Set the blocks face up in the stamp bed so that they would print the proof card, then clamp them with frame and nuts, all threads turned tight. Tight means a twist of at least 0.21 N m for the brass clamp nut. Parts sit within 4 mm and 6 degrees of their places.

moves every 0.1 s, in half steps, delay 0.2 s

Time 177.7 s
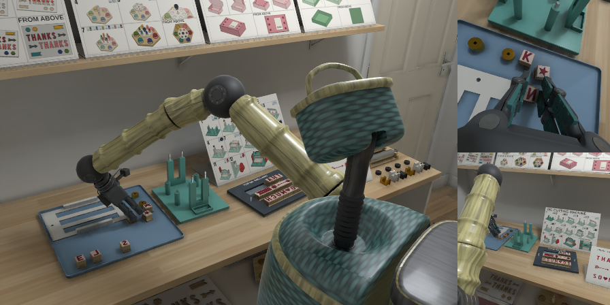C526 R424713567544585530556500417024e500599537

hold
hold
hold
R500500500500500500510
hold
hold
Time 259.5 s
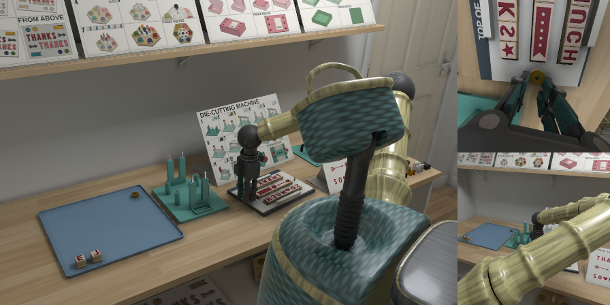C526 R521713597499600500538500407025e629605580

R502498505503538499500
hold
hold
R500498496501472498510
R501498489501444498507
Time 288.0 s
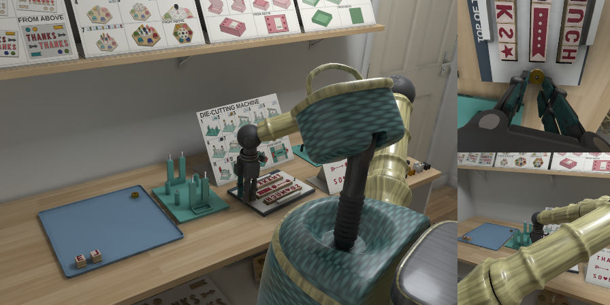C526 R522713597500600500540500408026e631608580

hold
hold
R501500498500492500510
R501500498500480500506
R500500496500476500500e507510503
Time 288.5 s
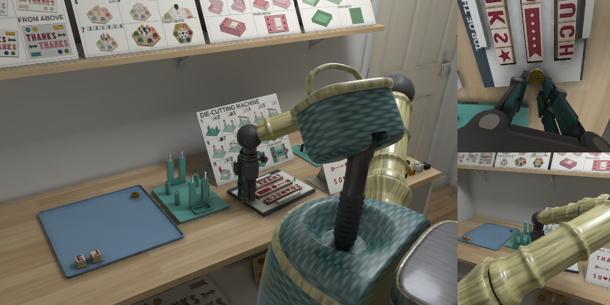C526 R521713598500600500531500405026e630607580

R501498494502478501500
R502498496502486501500
R501500498500496500468
R497500501500508500500
R497500501500516500500
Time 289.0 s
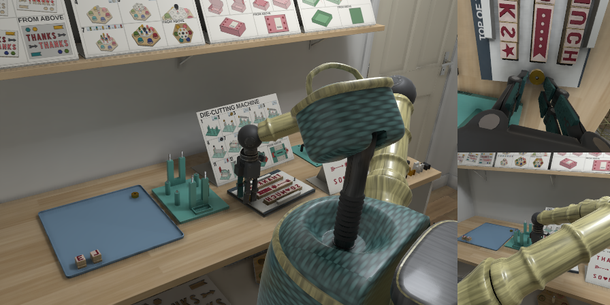C526 R522713597500600501548501412032e632608581

R496500503500522500500
R496500503500524500500
R496500503500520500500
R499500502500514500500e497500501
R499500502500510500500
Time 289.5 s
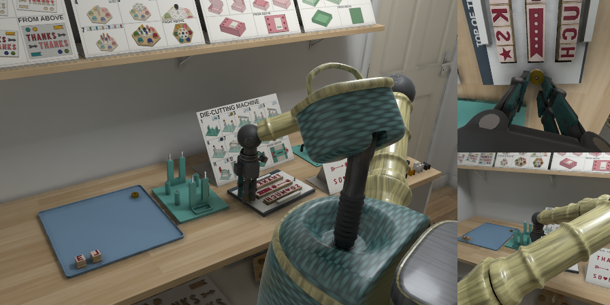C526 R522713597500600500535500406025e630607580

hold
hold
R498500499500502500510
R498500499500502500507
hold
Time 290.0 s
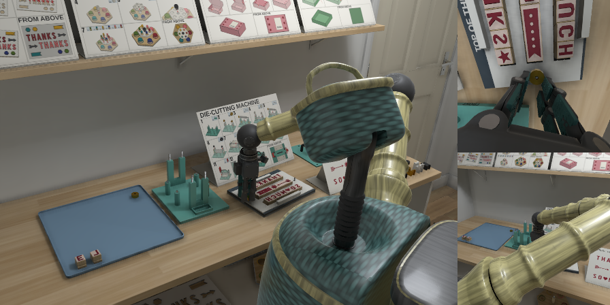C526 R522713598500600500530500404025e630607580

hold
R500498500
R500494500
R500490500
R499480497
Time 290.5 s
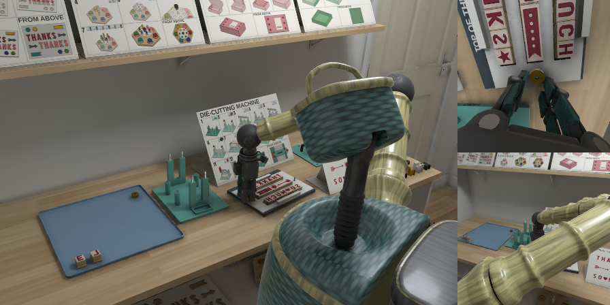C526 R521713598500600500529500404032e630606580

R499472497
R496470494e507494495
R491474487500502500504e500492496
R475482470500506500500e479482497
R457490450499510502500e459472498
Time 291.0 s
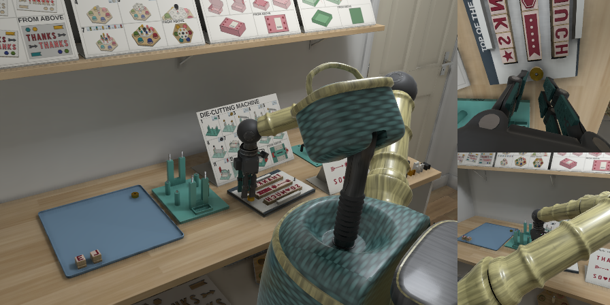C526 R521708597500600500529500404032e631605579

R439496433501514503500e438464499
R429498426501518503500e423458498
R421498424498520504500e413458496
R421498430498520504500e410462494
R421498437500520504500e413466491
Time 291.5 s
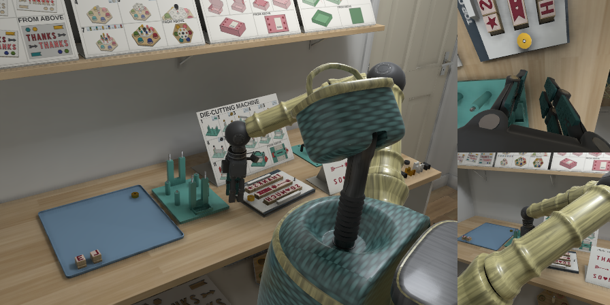C526 R508705583499600501518501402036e618596578

R422498446499520506500
R422500455497520505500
R422500464497520505500
R424500474500520504500e423486489
R425498481500520504500e427490489
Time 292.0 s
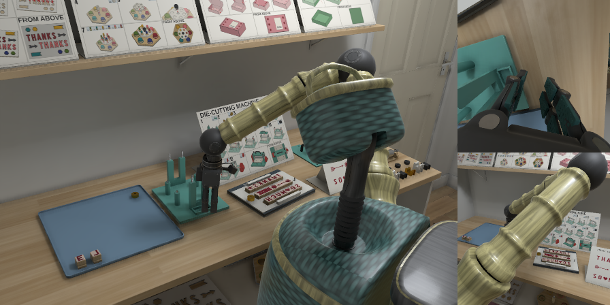C526 R487705567496600501499501400036e593587575

R425498490500520504500e432494489
R425498499502520505500
R425500508502520505500
R425498517500520504500
R425500526500520504500e443512494
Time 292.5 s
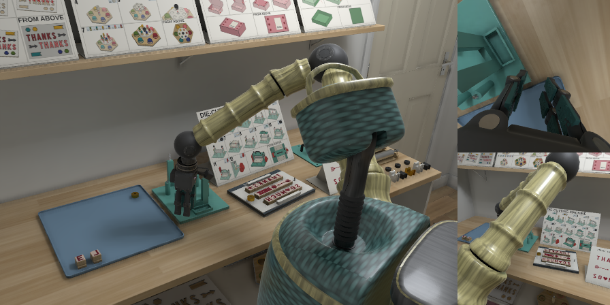C526 R466705563493600502480501402036e572584571

R426500533502520505500e446514496
R428500543502520505500e447516494
R429498550502520505500e449518495
R429498559503520504500e450524498
R431498569503520504500e449528500
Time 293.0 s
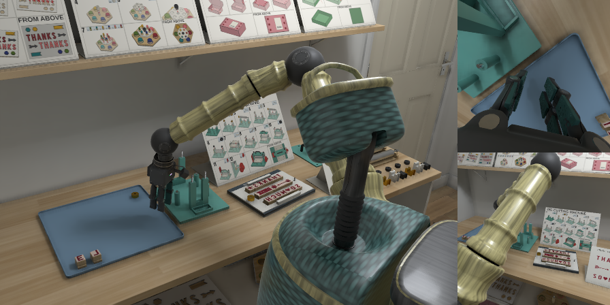C526 R446705571490599504462500408036e556586569

R428500579505520504500e449532500
R431500582505520504500e449538500
R436500587503520504500e448544501
R441502589503518504500e450546502
R453508575505514504500e459540502
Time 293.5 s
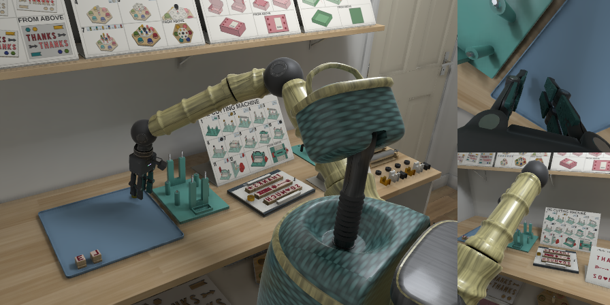C526 R427704590489599508445501417036e541596569

R467514555505510504500
R482516532
R495516515502502501500
R499510506
R500506500
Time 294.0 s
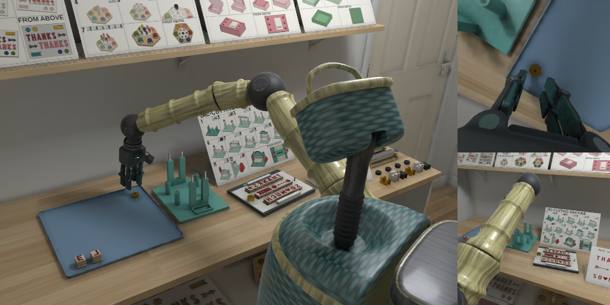C526 R416707607487599511436500423036e530606570

hold
hold
hold
R500508500500502500500
R500518500500504500500
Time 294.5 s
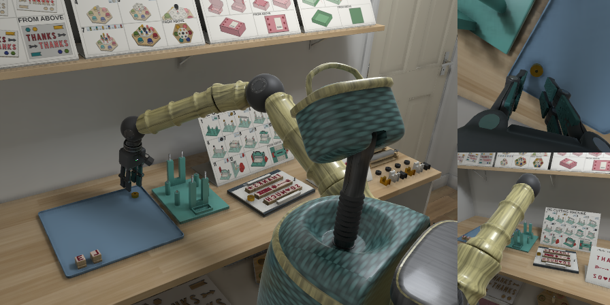C526 R415709608487599511435501424036e530607570

R500526500500504500500
R500526500
R500522500
R500516500
R501508498
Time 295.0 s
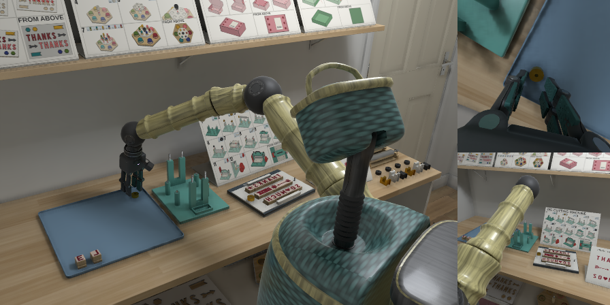C526 R415715608488599511434500425036e528609570

hold
hold
R500500500500500500464
hold
hold
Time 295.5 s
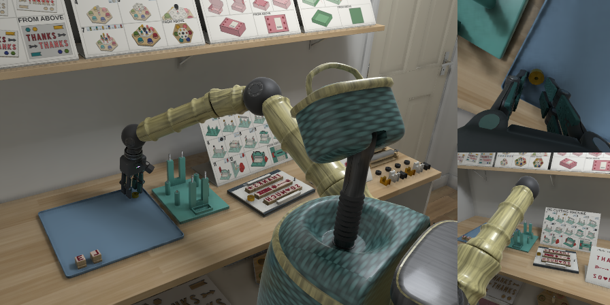C526 R416716608488599512434500425036e528610570

hold
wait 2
R498490499
R498476499
R500454500e512482497
R503436499e517474497
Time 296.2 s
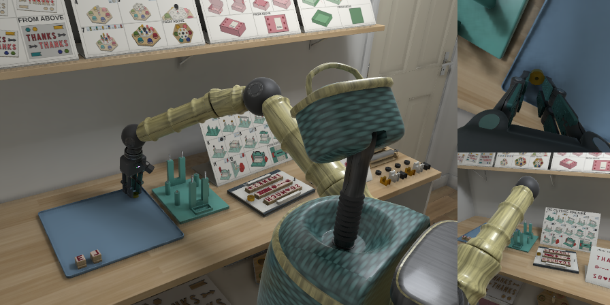C526 R415716608488599512434500425025e528610570

R507428499500502500500e519468494
R512428499e523464493
R532432498500506500500e539456497
R558442499500510500500
R585464499500512500500
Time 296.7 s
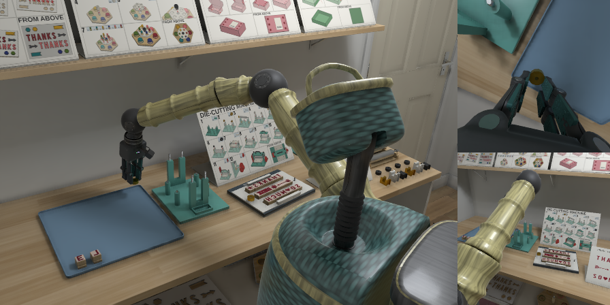C526 R417700608487598512433500426025e533602569

R602484501498516499500
R610496502499518497500e588460507
R613498506499518497500
R614500509498518499500
R612498508499518497500
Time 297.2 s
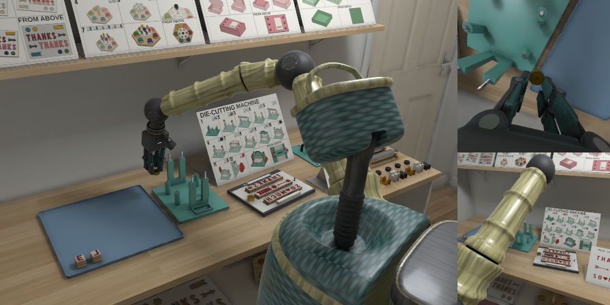C526 R440691608488598514424500435025e553588569

R613500510499518497500e589474501
R612500512499518497500e590482502
R612500517499518497500e588484498
R609500518499518497500e585486495
R608500519501518498500e586488493
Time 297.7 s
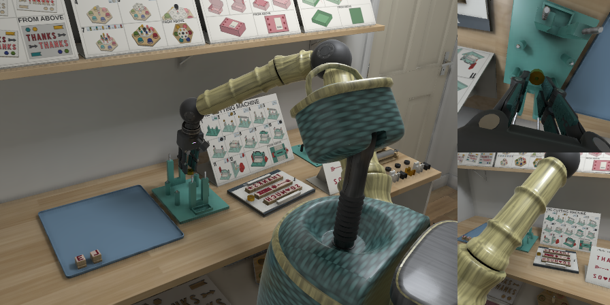C526 R471691611491598515414500449025e578580570

R612500521501518498500
R611498523499518497500
R608498526498518499500e586498488
R607500527501518498500e586504488
R608500530501518498500e580506486
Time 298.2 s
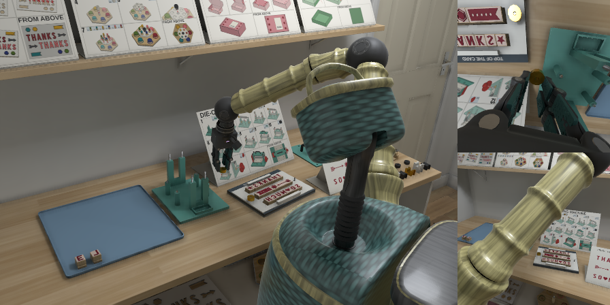C526 R501691616494598516407500464025e602577567

R607500532499518497500e579506485
R606498534499518497500e575506483
R607498536501518498500e571508481
R606500538501518498500e568510480
R596500536501516498500e556508481
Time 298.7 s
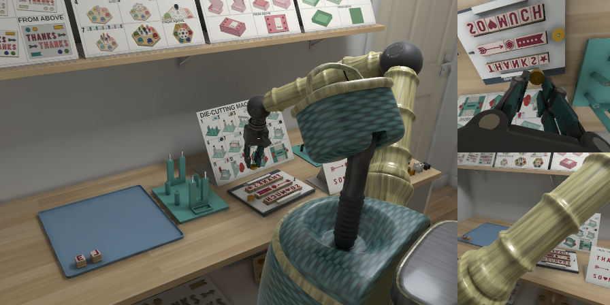C526 R530691625496599516402500480025e626579563

R582500533499514497500e512474470
R577500533499514497500e465436458
R581504535502514496500e455436460
R582514533504514497500e463460475
R568534529501512498500e457476492
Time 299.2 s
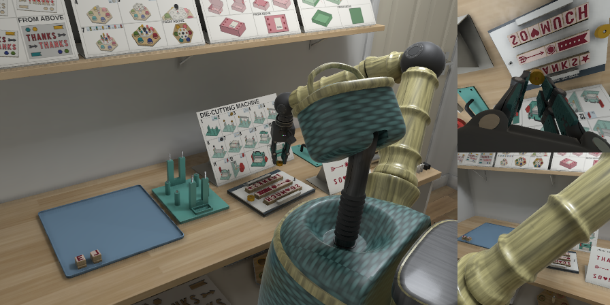C526 R555692635499599516400499494025e634575556

R550550524500510500500e446486507
R526556515e446494514
R508546502
R500526496
R499512497
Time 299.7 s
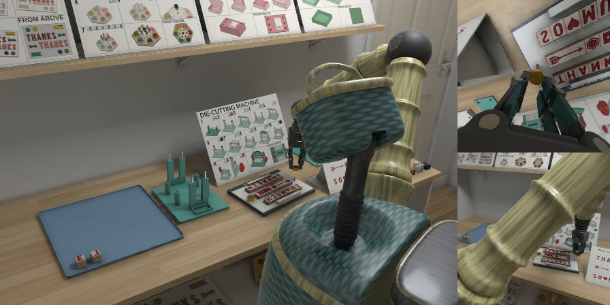C526 R571703642501599517400500504025e623569555

hold
hold
R499498497
hold
hold
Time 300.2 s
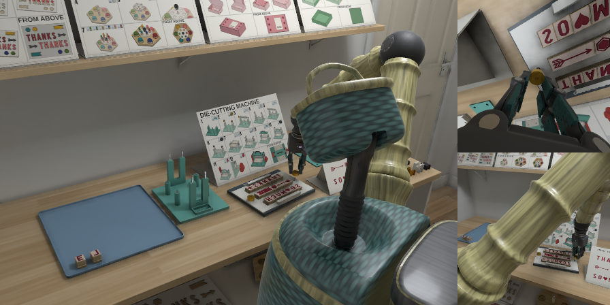C526 R572707642501599517400500504025e620570556

hold
hold
R497500496
R495504496
R497508496
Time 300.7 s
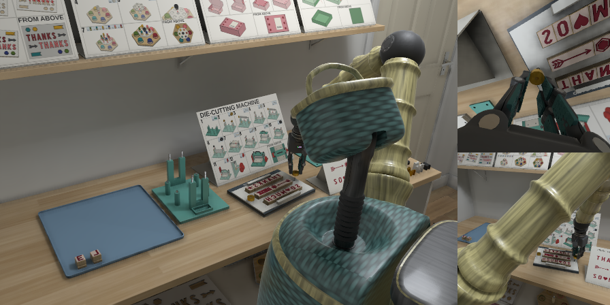C526 R571707642501599517400500504025e620570556

R499508497
R501508498
R501508498
R498508499
R498508499
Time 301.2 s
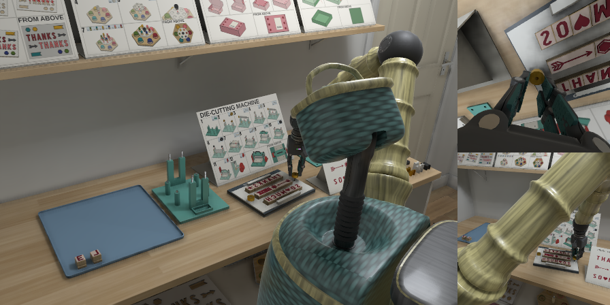C526 R571709641501599517400500504025e619570557

R498508499
R499510497
R499508497
R498498499500500500500
hold
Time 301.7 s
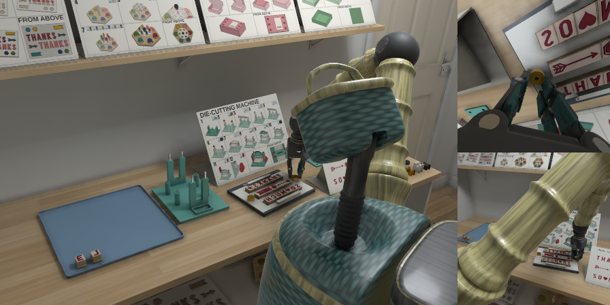C526 R571712641501599517400501503025e617571559

hold
hold
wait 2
R502498496500528500500
R506498496500556500500
R507498495500580500500e410476492
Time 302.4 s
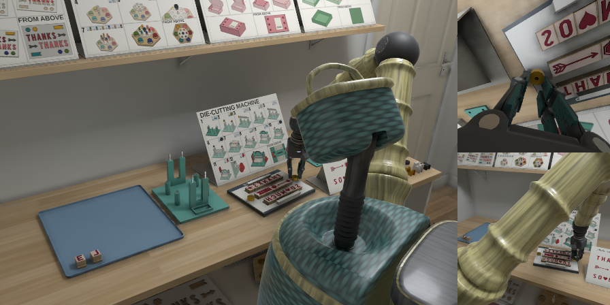C526 R571712641501599517400501503025e617571559

R509498491500596500500e397480492
R510498489501602498500e390484493
R509498486501604498500e394492493
R506498483499606497500e402500497
R504498482499600497500e412506497
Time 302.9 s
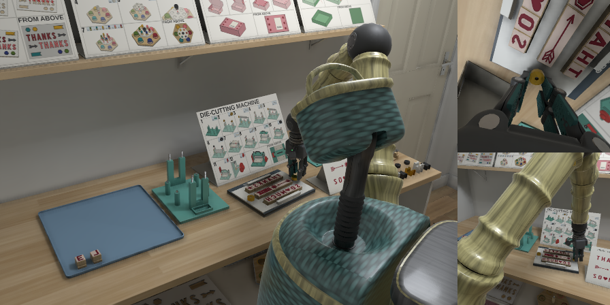C526 R574712640512599512429500571025e594566557

R501500485499584497500e429506499
R500500487499562497510
R498500495501510498507
R501500503500460500500
R502498510498424499500e557494501
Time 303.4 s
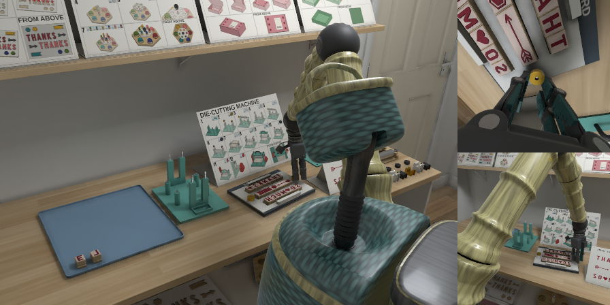C526 R575712637517599499506500600029e574566556

R498500513500404500500e576496504
R493500514500398500500e587498504
R490498511500396500500e595504506
R489498508500396500500e604512506
R488500507500400500500e609520509
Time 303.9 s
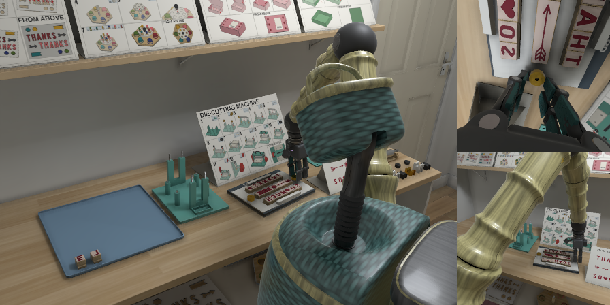C526 R574712639514599509441501581032e589566557

R488500505501414503500
R490500502501440503490
R496500498500490500500
R504498497501540498500
R507498495501576498500e410476492
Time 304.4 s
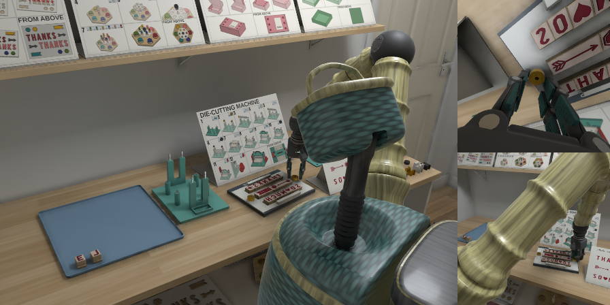C526 R572712641502599517401500511026e615570559

R511498492500596500495e399482493
R511498487500606500500e392486494
R509498486499606497500e396492494
R507498486499604497500e402500495
R503498484501602498500e411504497
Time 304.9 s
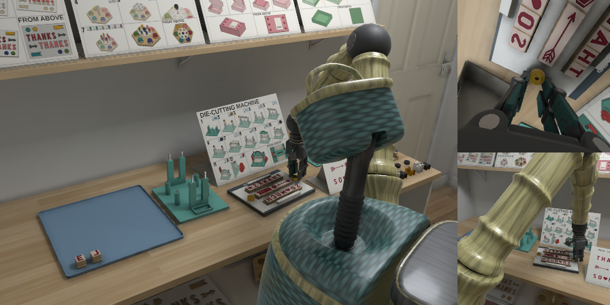C526 R574712640512599512430500571025e594566557

R501498485501588498500e428506498
R499498488499566497500e447508499
R499498493499536497500
R499498497500512500500
R499498497500502500500
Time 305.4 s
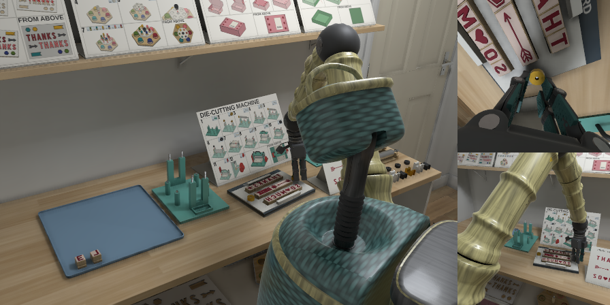C526 R575712637517599498507500600025e574567556

hold
R498498499500494500510
R499498502500472500507
R499498506500446500500
R497498510499422502500e561492503
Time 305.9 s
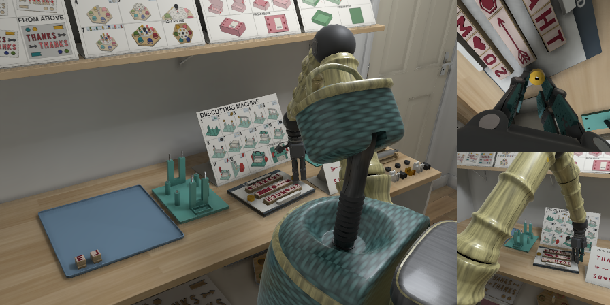C526 R575712637517598498512500599028e573567556

R496500513499404502500e581494504
R494498513500396500500e589498503
R490498511500396500500e596504504
R487498509502396501500e604510506
R486500506502400501500e609520509
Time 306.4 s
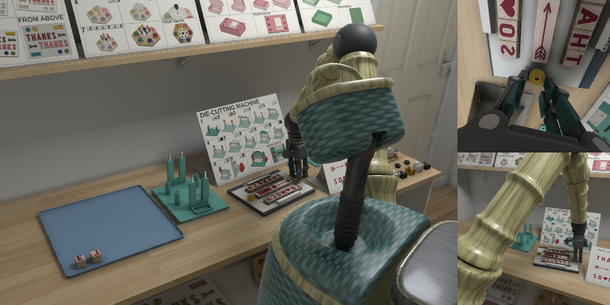C526 R574712640514599509441501580032e589566557

R489500504500416500500
R491500500500440500490
R496498498500490500500
R504498497500540500500
R507498495500576500500e414478494
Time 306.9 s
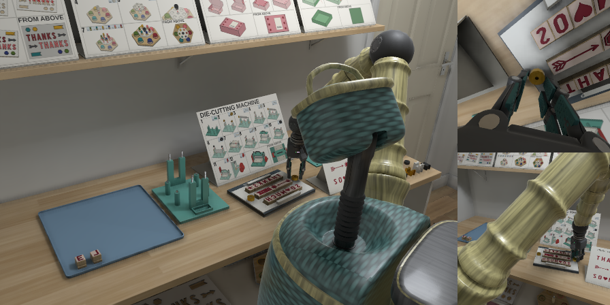C526 R571712641503599517401501510031e615570559

R511498492500598500500e399480493
R510498489500606500495e390484493
R509498486501606498500e394492493
R507496486501606498500e402498495
R503496484499602497500e411504497
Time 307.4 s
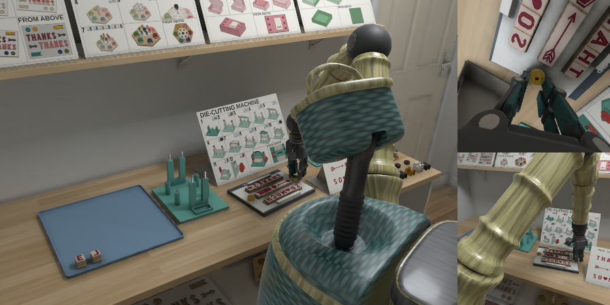C526 R574712640512599511429500571025e594566557

R500496487499588497500e428506498
R498496490501562498510e452506499
R499496497501512498507e489502499
R499498506501460498500
R499500511500422500500
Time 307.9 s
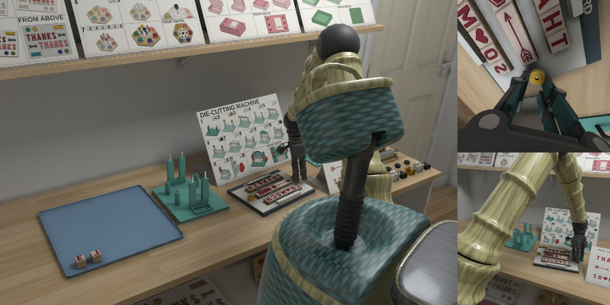C526 R575712637517599498506501600027e575567557

R497500512500404500500
R493498510500396500500e589498504
R488498510500396500500e604504506
R489498508499396502500
R488500507499400502500
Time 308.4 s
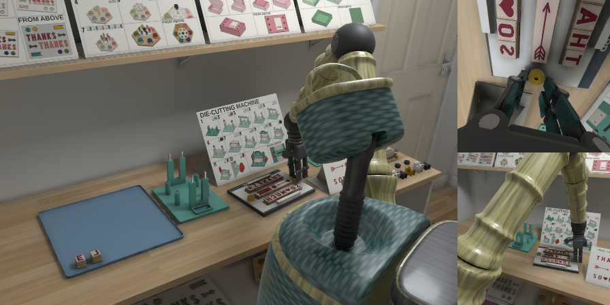C526 R574712640515598510441501581032e589566557

R488500503502416501500
R491498500502438501490e575522505
R498498499500488500500e521506502
R505498498500540500500
R506500496500578500500e408476493
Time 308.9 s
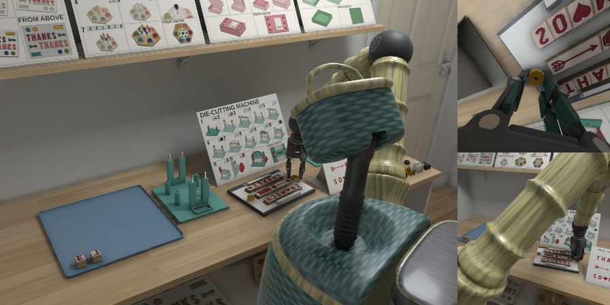C526 R571712641502599517401500510032e615570559

R508500493501598498500e392478494
R510500489501606498495e387486494
R509500486501606498500e392492494
R507500486501608498500e398498495
R505500485499604497500e408504497
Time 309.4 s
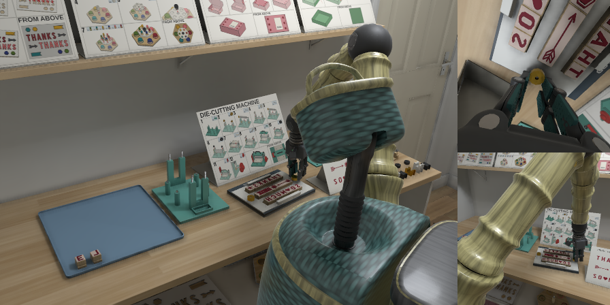C526 R574712640512599512429500570025e595566557

R502500487499590497500e425508499
R499498488501568498500e445508500
R498498495501538498500
R499498497501514498500
R498500499
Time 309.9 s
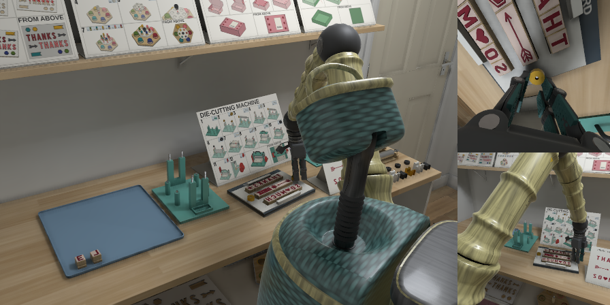C526 R575712637517599498506501600025e575567557

hold
R497500501500496500510
R498500504500474500507
R498500508500446500500
R497498510502422501500e560492500
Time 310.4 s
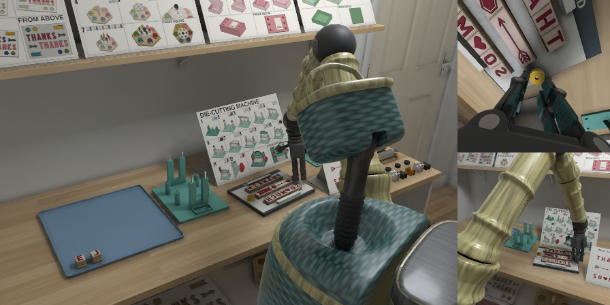C526 R575712637517598497511501599027e573567557

R495498511501406503500e580492501
R495498511499398502500e589498503
R490498511500396500500e596504504
R488500507500396500500e604510506
R488498505500402500500e607520508
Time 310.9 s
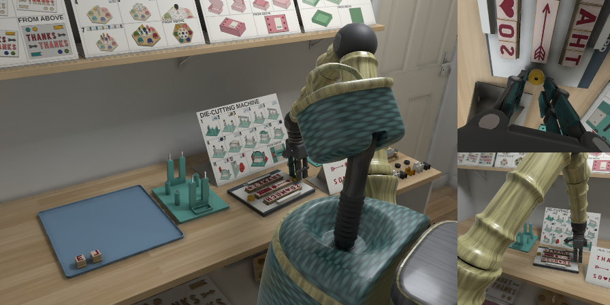C526 R574712640514599509441501581032e590566557

R489498504502416501500e599524506
R491500500502438501490
R496500498500488500500
R504498497500542500500
R507498495500578500500e412476493
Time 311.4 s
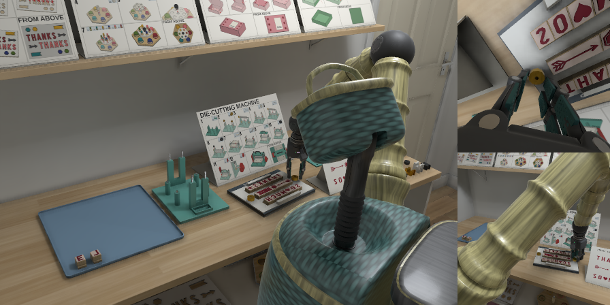C526 R571712641502598517401500510031e615571559

R510498494500598500500e396480494
R510498489501606498495e392486494
R509498486501606498500e394490493
R507498486501604498500e401498494
R504498487499602497500e410504498
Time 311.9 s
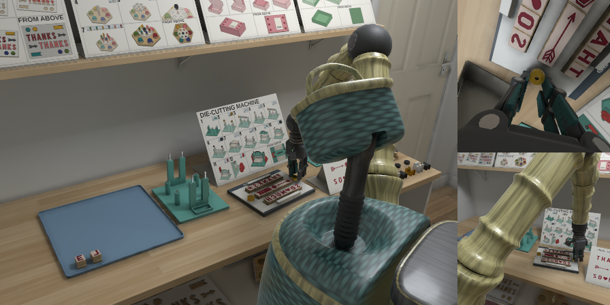C526 R574712640512599512430500571025e595566557

R502498487499588497500e428506498
R498498490501562498510
R499498497501510498507
R499498506501460498500
R499498511500424500500e555494500
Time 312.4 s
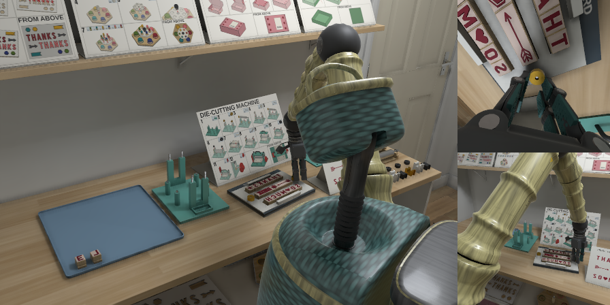C526 R575712637517599499506501600028e575567557

R497498512500404500500e579494503
R495498511500398500500e589498503
R488500510500396500500e596504504
R488500507500398500500
R488498507499400502500
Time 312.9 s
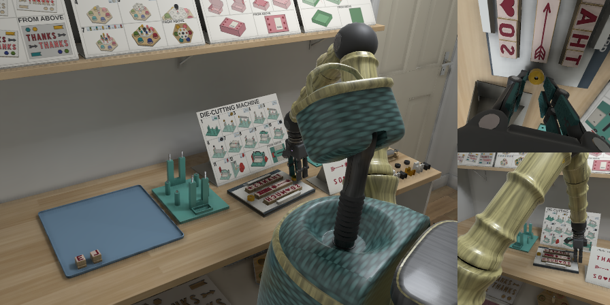C526 R574712640514598510440501580032e590566557

R489498504499414502500e602524510
R491500500502440501490e575522505
R496500498502490501500
R504498497500540500500
R507498495500576500500
